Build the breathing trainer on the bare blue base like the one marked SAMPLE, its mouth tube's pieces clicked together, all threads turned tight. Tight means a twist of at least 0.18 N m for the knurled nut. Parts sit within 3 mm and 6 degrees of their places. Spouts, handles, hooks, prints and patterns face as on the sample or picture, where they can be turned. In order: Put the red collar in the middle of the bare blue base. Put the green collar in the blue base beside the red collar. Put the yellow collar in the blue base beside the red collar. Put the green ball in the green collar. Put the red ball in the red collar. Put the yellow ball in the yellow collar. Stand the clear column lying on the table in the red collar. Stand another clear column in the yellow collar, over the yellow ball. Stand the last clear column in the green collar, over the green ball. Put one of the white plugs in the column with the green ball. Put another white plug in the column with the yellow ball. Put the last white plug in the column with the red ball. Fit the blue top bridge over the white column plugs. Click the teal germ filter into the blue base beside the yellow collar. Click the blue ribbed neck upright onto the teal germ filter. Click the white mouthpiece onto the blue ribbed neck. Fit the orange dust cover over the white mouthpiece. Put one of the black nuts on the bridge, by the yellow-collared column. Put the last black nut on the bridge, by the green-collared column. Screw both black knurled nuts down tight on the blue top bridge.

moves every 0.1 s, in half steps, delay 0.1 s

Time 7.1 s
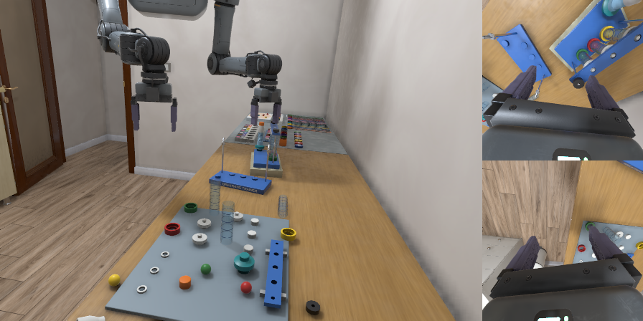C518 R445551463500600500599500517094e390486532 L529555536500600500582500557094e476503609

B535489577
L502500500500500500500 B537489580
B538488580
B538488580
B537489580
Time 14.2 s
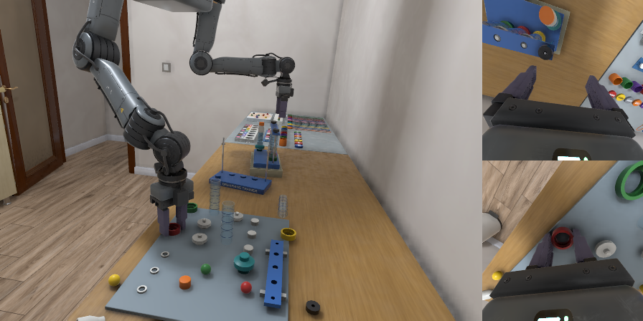C518 R464604417499600500570500571039e405501461 L550555589500600500497500600094e460503585

hold
R500500500500500500494
R500496500
R500480502
R503464510500496500500
R510460537500488500500
R519466567500478500500
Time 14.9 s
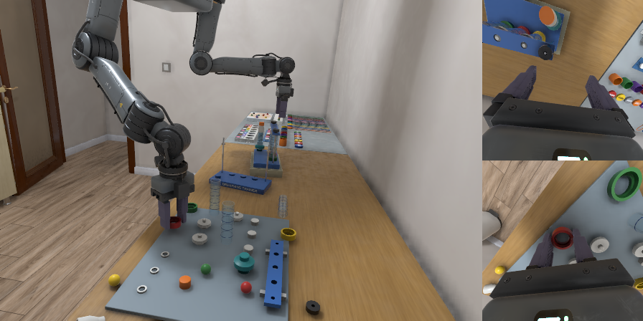C518 R465599418500600500568500573039e403501463 L550555589500600500497500600094e460503585

R524482589500470500500
R527494598500468498500
R529500600500466498500
R531500600500466500500
R537500599500466500500
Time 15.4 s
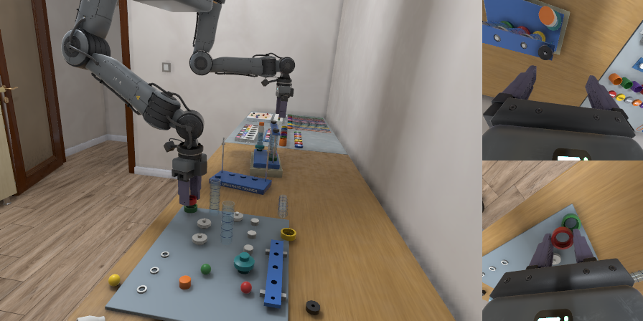C518 R473595447500600500541500591039e396499465 L550555589500600500497500600094e460503585

R539500597502466500500
R541500595502466500500
R545500596500466500500
R548500594500466500500
R550500592500466500500
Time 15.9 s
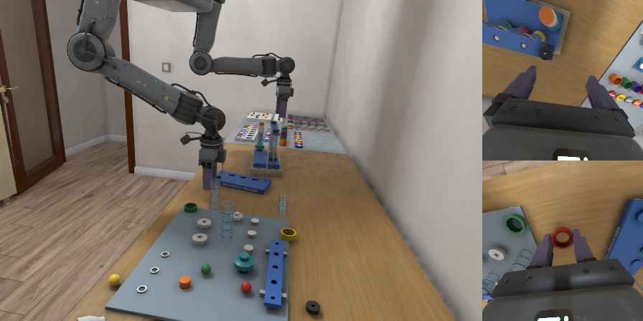C518 R485595473500600500509500600039e405501461 L550555589500600500497500600094e460503585

R552500590502466498500
R556500589502466498500
R558500589500466500500
R561498585500466500500
R559498581500468500500
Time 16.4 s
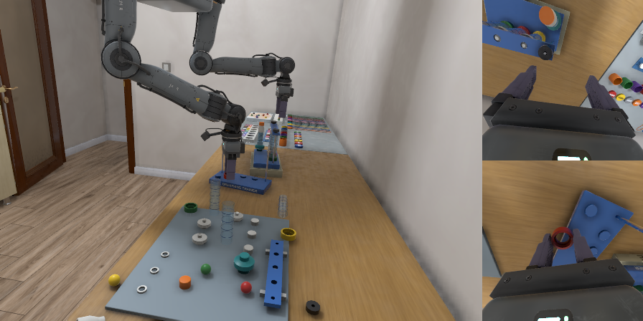C518 R501595498500600500476500597039e425504464 L550555589500600500497500600094e460503585

R554500575500472500500
R540506553502480500500
R523512531502488500500
R509510513500494500500
hold
